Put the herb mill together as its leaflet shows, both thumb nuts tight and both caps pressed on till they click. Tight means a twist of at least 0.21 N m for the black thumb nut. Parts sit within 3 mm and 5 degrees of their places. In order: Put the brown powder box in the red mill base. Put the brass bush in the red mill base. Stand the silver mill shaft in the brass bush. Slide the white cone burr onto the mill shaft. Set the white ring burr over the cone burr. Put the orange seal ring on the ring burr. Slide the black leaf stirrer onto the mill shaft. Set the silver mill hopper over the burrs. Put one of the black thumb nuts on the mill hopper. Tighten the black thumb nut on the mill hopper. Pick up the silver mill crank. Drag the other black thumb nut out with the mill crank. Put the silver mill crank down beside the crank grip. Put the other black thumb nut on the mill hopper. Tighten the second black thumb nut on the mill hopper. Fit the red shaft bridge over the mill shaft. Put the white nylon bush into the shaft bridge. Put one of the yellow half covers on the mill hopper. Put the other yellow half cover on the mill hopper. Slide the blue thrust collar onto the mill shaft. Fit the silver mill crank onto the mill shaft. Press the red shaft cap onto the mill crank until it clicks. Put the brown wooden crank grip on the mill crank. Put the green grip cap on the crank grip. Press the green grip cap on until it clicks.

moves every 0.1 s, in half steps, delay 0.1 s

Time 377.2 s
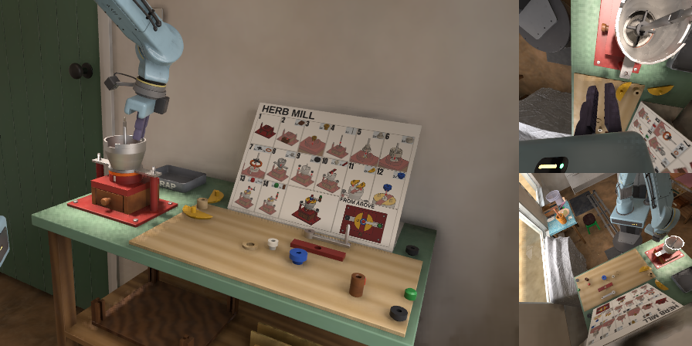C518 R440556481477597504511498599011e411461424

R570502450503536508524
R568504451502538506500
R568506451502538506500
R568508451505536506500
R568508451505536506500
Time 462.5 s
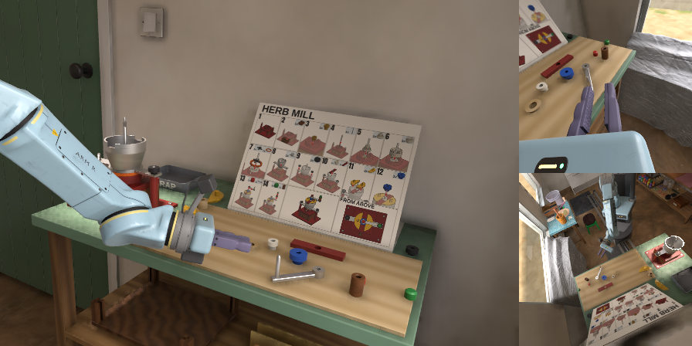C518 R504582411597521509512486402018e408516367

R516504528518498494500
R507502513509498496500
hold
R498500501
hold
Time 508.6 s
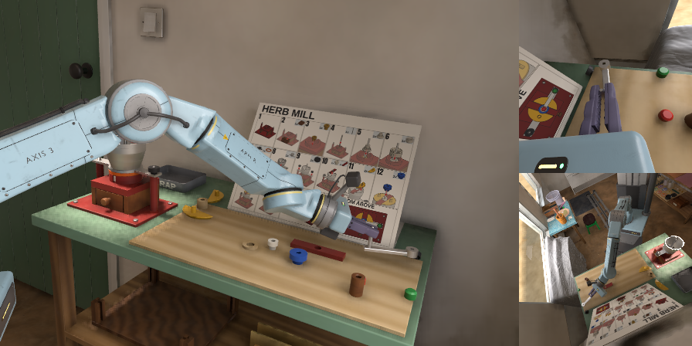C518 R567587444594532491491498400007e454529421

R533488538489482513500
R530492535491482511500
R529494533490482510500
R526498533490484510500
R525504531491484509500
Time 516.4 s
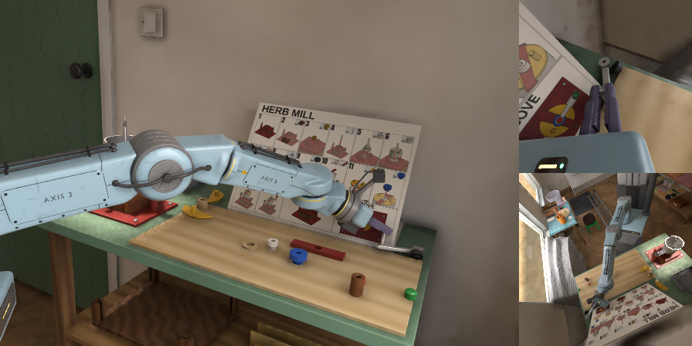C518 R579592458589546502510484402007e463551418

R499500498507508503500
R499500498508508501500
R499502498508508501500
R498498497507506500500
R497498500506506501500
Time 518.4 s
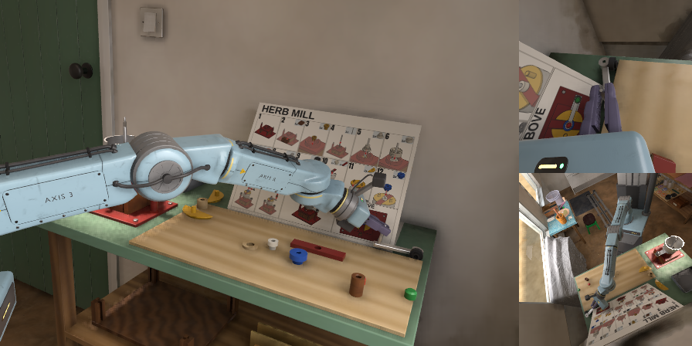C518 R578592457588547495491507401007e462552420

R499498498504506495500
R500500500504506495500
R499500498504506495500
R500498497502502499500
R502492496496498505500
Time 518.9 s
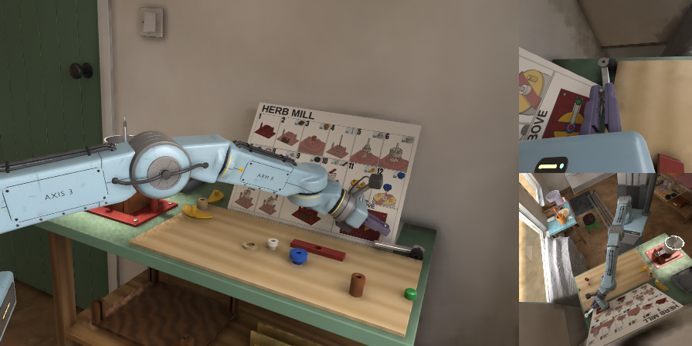C518 R577592457590544492486512402007e461552422

R502492496495496506500
R502494496495496506500
hold
hold
hold
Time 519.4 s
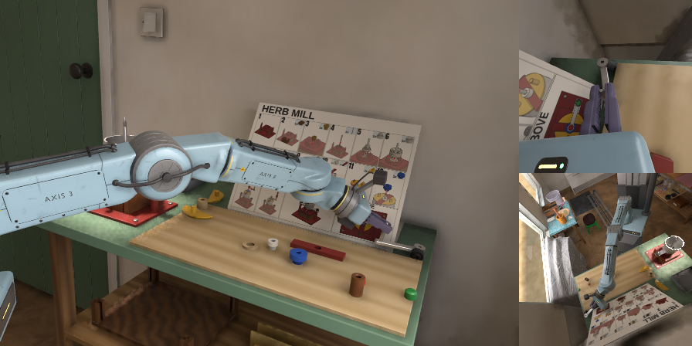C518 R578590456588547494489508401007e462552420

hold
R502496499497498502500
R503494498495496506500
R505492496495496506500
R503492498494496505500
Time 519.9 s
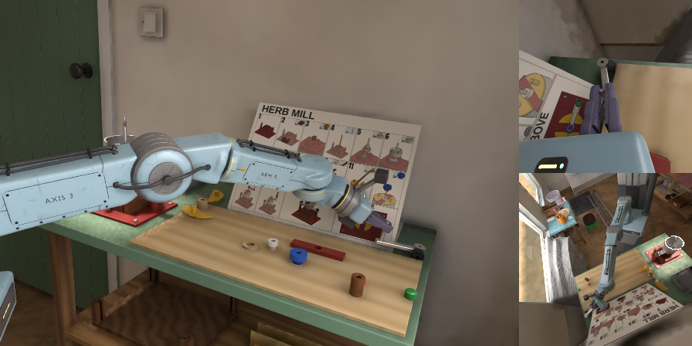C518 R578590456587548494489506401007e463553420

R499496498494496499500
R496500498494494495500
R495502496495494494500
R495502496495496494500
R495502496494496492500
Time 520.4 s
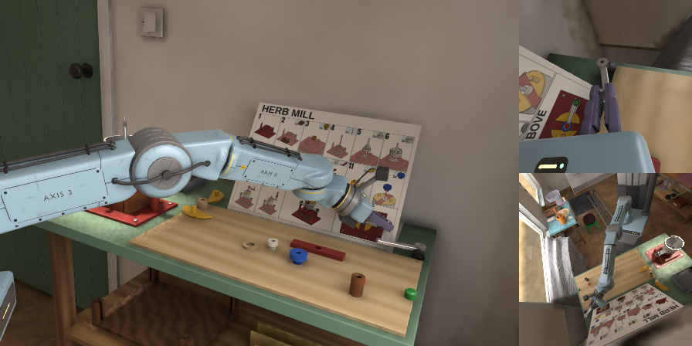C518 R578589455588547495495500400007e463549419

R495502496496496491500
R495502496497496492500
R495502496495496494500e493484500
R494502495494496492500
R495502494494496492500
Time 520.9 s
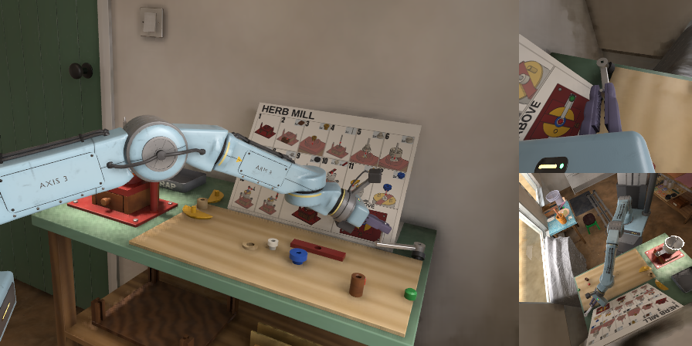C518 R577590454591541497499496400007e460544421

R495502496495496494500
R495502496497496492500
hold
R500500497500502497500
R502500496500502497500
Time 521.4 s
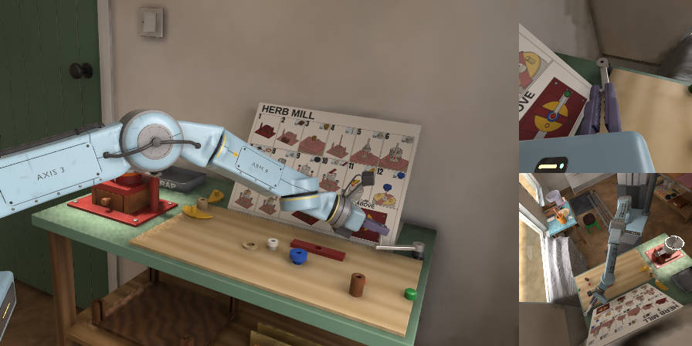C518 R575590453594534499502492400007e458541423

R500500497500502497500
R500500497502502496500
R502500499502502496500
R500500497500502497500
R500500497500502497500
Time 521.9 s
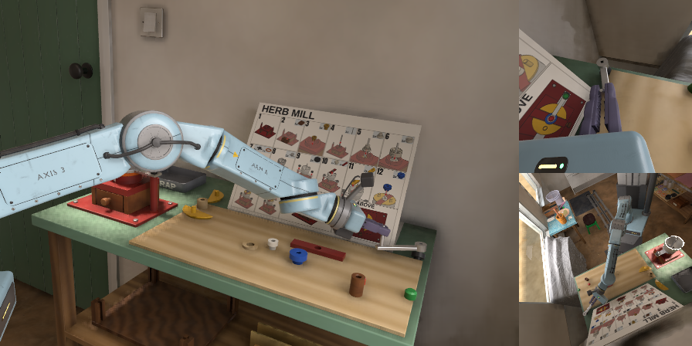C518 R576590452595532498500494400007e458542424

R500498497500502497500
R502500496500502497500
R500500497500502497500
hold
hold
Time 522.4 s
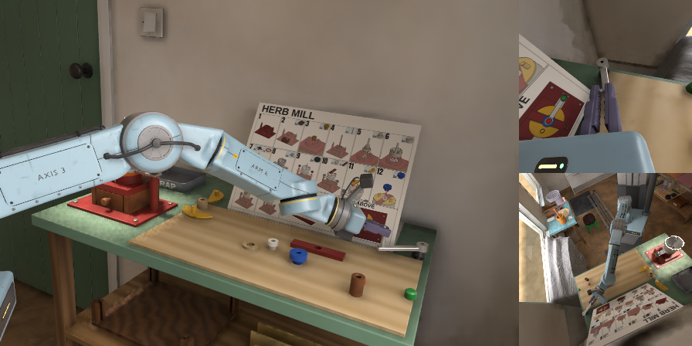C518 R576590451595530496498494400007e458543425

hold
R501496502
R501492502
R501492502
R502490503
R506488508497498507500
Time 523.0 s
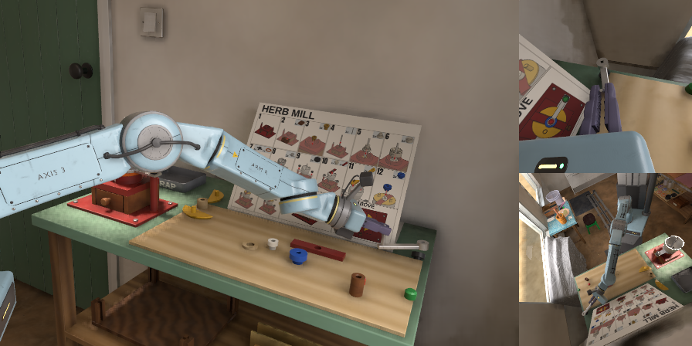C518 R576589452595529496497494400007e458543425

R509488513496494515500
R515490517495492516500
R515494521495490516500
R514498522495492516500
R513504518493492515500
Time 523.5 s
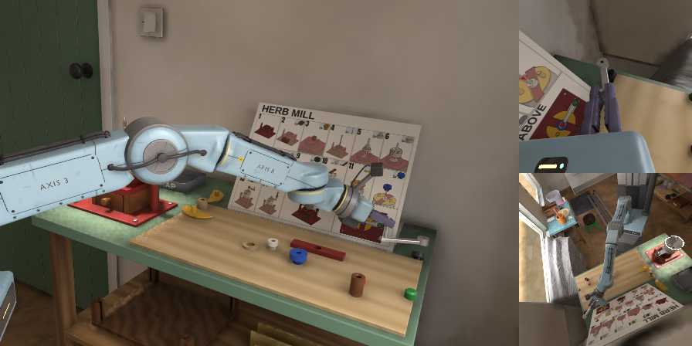C518 R579587456592540499504491401007e461546420

R509514509495494511500
R504520502
R500518500
R500518500
R500510500
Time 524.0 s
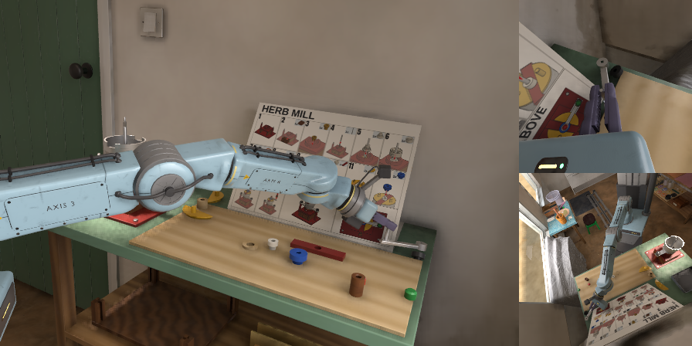C518 R581590458588547502508488401007e464555418

hold
hold
R500500497503500500500
R499504496507502500500
R500504493509504499500
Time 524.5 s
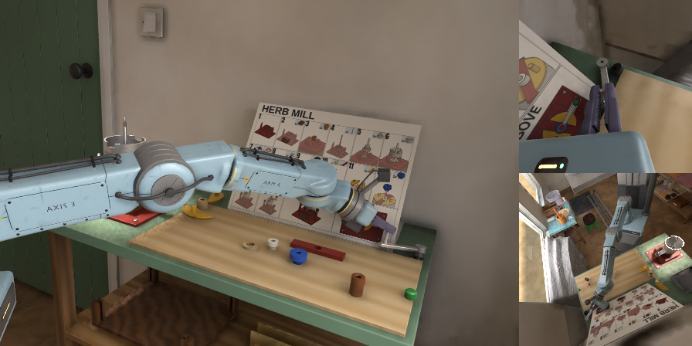C518 R581592458588547502508489401007e464556418

R499504496509502499500
R499504496509502499500
R498504494507504500500
R499502496504506499500
R499500498503506498500
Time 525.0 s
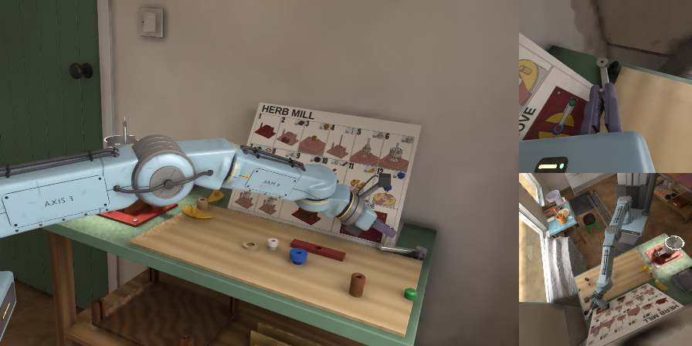C518 R580593456589546503505497400007e464553417

R498502501502506496500
R498500501502508496500
R498502501500506500500
R497500500
R497498500498502501500
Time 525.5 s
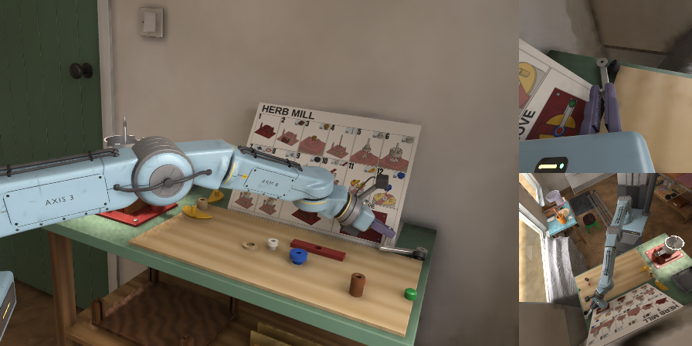C518 R580593456589545498499499400007e463554419

R497498500497502502500
hold
hold
R500500500
hold
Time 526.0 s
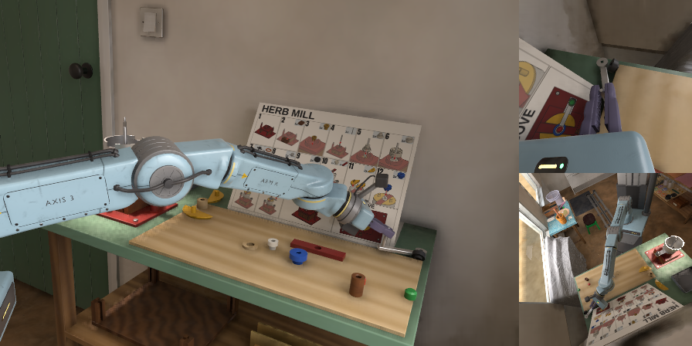C518 R579593456589546497498497400007e463554420

hold
R503500500503500500500
R504500499506500498500
R505500496506502498500
R503500498504502499500
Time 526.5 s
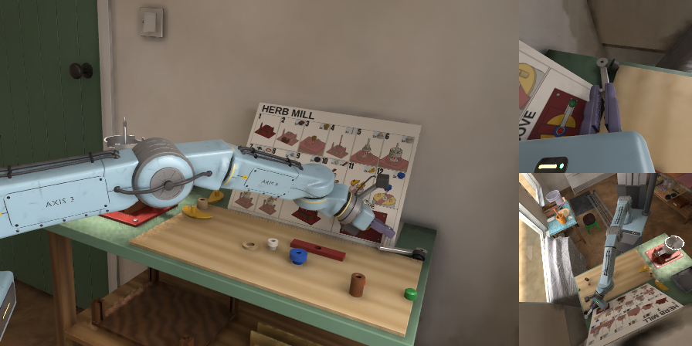C518 R580593456589546498498500400007e464554419

hold
R498500501500500500500
R497498500497500500500
R497498500496500501500
R497500500496500501500
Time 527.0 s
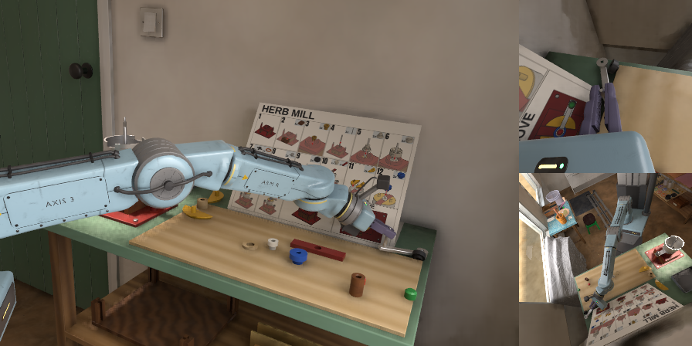C518 R580593455589545498497501400007e464554419

R496500501497502502500
hold
hold
hold
hold
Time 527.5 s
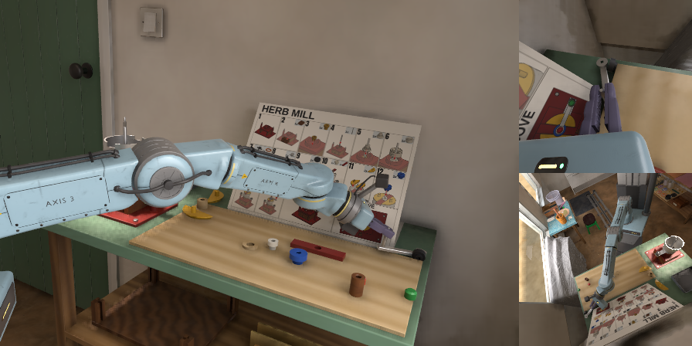C518 R579593456588547496496498400007e463554420

R500500500497500500500
R497500500
R497498500496500501500
R497498500496502501500
R497500500500504497500
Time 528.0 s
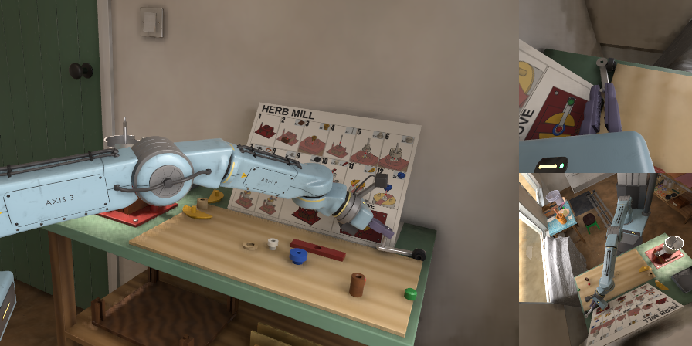C518 R579593455588547495496496400007e463554420

R497500500504506495500
R497498500505506494500
R496498501505506494500
R497498500505506494500
R497498500505506494500
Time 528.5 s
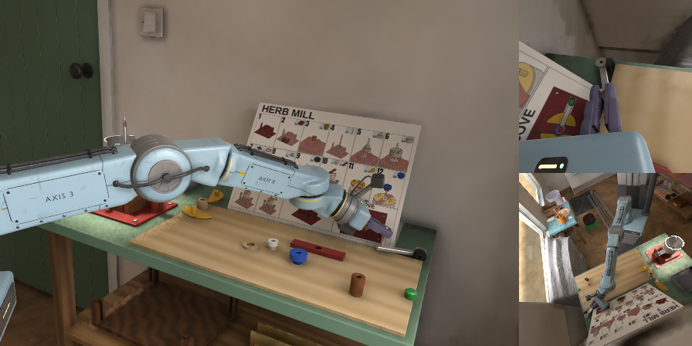C518 R578593456590543492492500400007e462553422

R497500500505506494500
R498498501504504495500
R499498498502504496500
hold
R499498498500500500500
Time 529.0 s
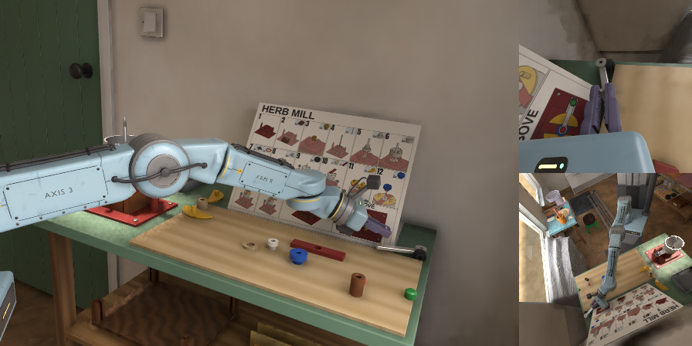C518 R578593455591539490487504401007e461552424

hold
hold
hold
hold
R499498498
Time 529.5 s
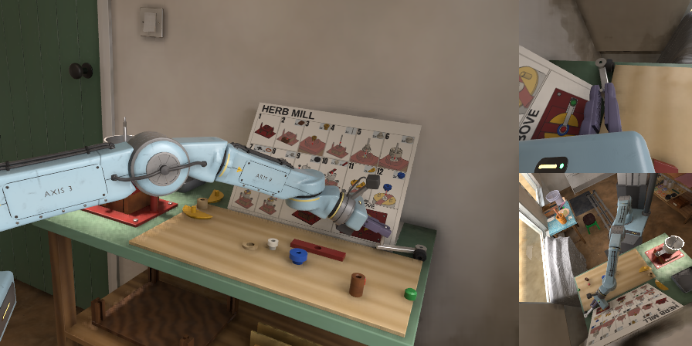C518 R578592455592539490487504401007e461552424

hold
R499496496
R499498496
R499496496
R500496497
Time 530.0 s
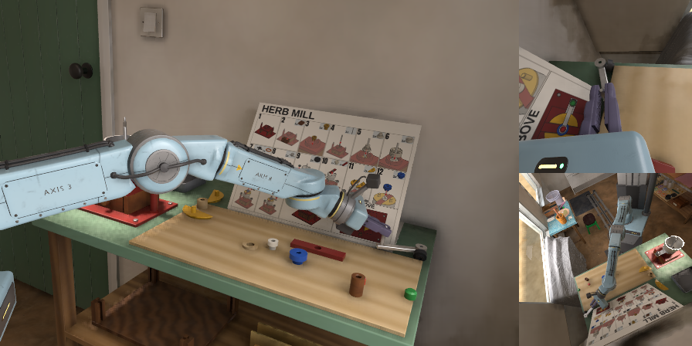C518 R578592455592539490487504401007e461551424

R499496496
R499498496
R498498497
hold
R498498497
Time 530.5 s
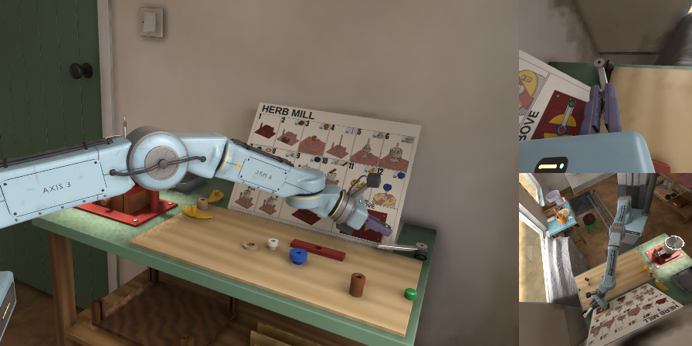C518 R577591454592539490487504401007e460549423

R499498496
R499498496
R499500496
R496498495
R496498495
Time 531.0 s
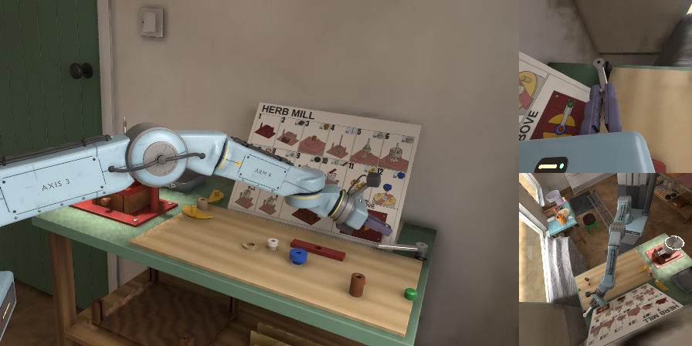C518 R577590453592539490487504401007e460548423

R498498497
R498498497
R498498497
R498498497
R499498496
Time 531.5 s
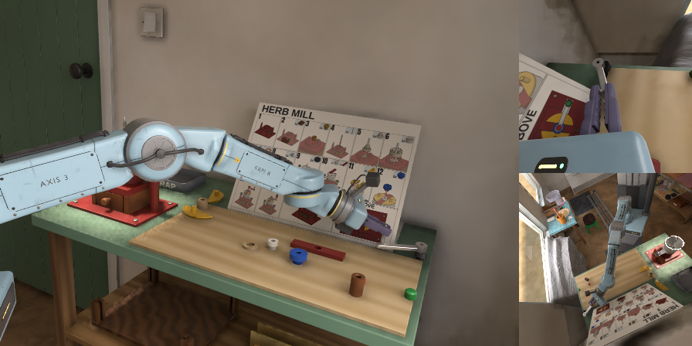C518 R576590452591539490487504401007e459545423

R498498497
R496498495
R498498497
R500496497
R500492500
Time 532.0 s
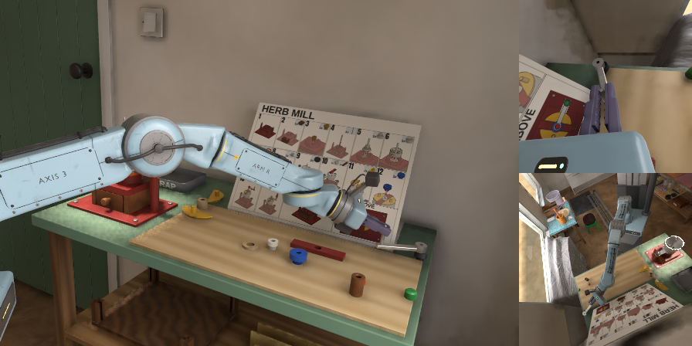C518 R576589451591539490487504401007e459543423

R502490503
R502490503
R501494502
hold
hold
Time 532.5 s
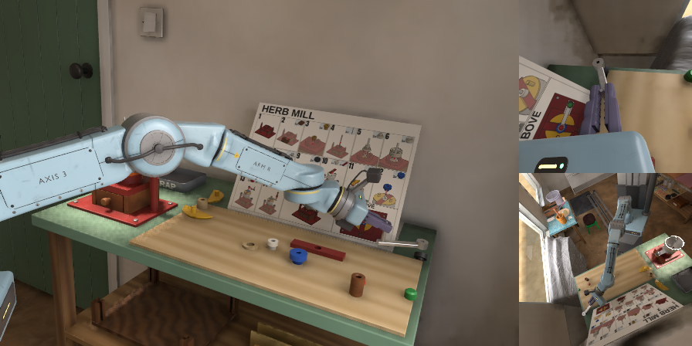C518 R576587451591539490487504401007e459543423

hold
R500482500
R496466498
R475458489500502500500
R450466479499506498500
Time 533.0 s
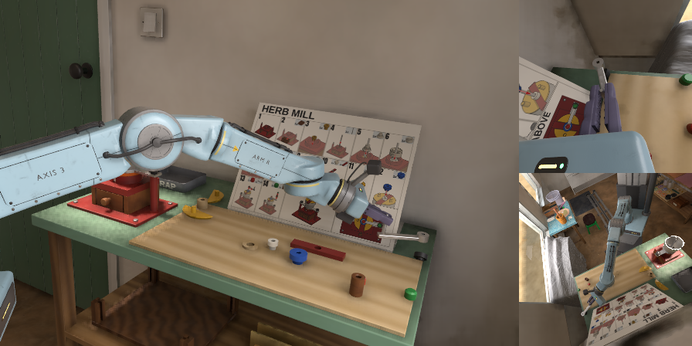C518 R575583451591539490487504401007e458541422

R431476469499508498500
R419490460497508500500e442416515
R411500456497510500500e439424512
R407504456497510500500
R407510456497510500500
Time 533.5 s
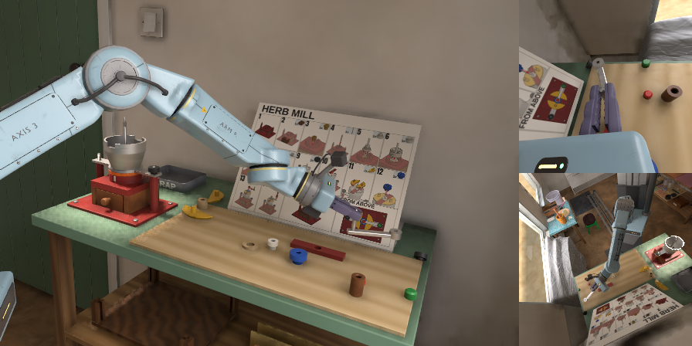C518 R554579441591538483480503402007e444518426

R408514455497512500500
R407520456497512500500
R408526458497510500500
R413528459497510500500
R420528461497510500500
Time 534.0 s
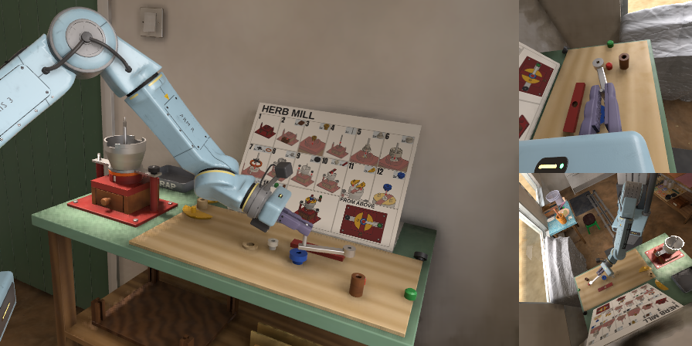C518 R529583429589537474472501404007e430506428

R437524471
R457518482499504498500
R477512489
hold
R500502500
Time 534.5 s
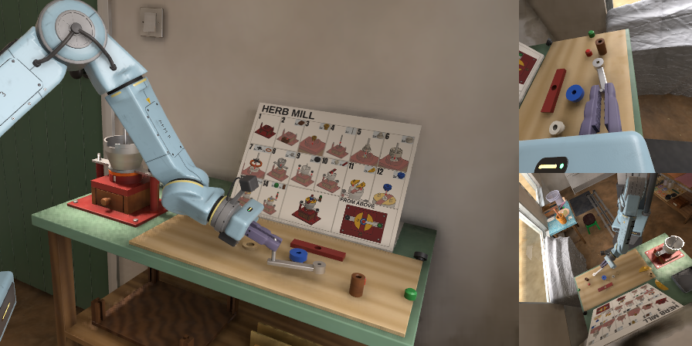C518 R516588423588536470468500405007e425503429

hold
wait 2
R500512500
R500524500
R500524500
R498518501
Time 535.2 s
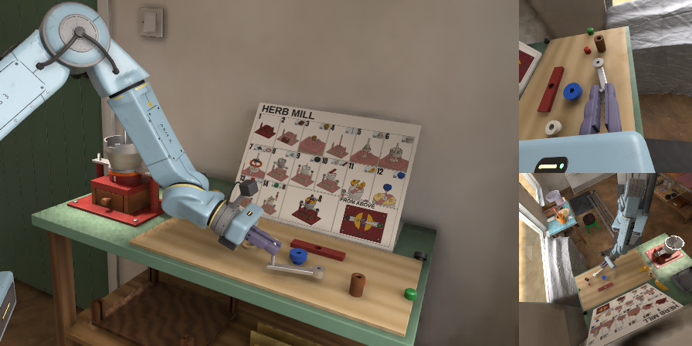C518 R517591424588536470468500405007e427504430

R500514500
R500510500
R500504500
hold
hold
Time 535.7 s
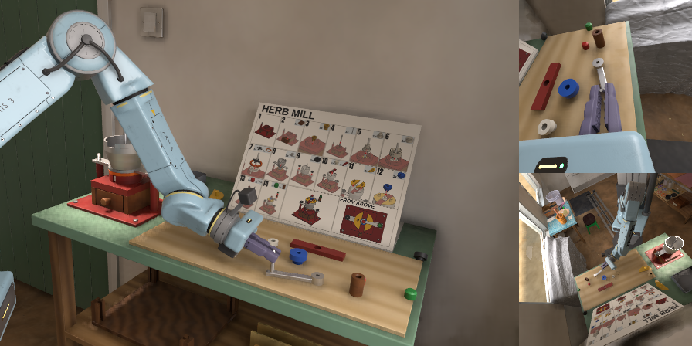C518 R517594424588536470467500405007e428507431

R500504500500500500515
R500504500500500500509
hold
hold
hold
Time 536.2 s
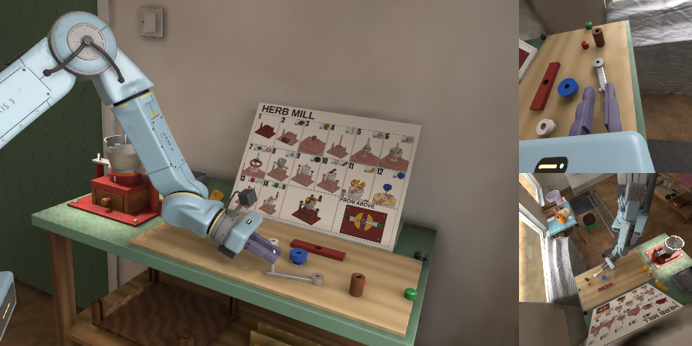C518 R516594424588536470467500405016e428507431

hold
R498492497
R498482494
R499464496501504502500
R500452497501510504500
R505460496504522509500e496476474
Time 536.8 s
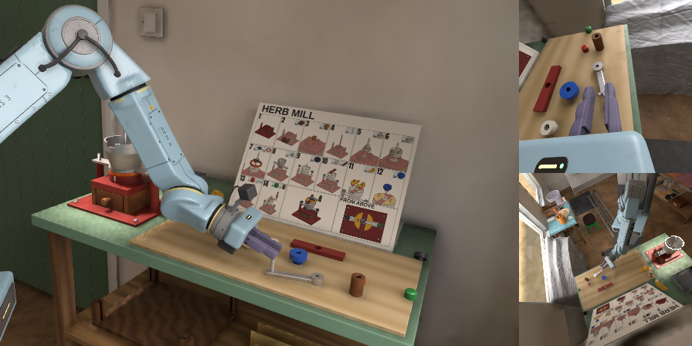C518 R516590423588536469466500406016e426504430

R508480494507534513500e520490466
R510490493509544516500e531502471
R508494494513552518500e534516483
R508498494517556520500e535526497
R506500495520556518500e536532501
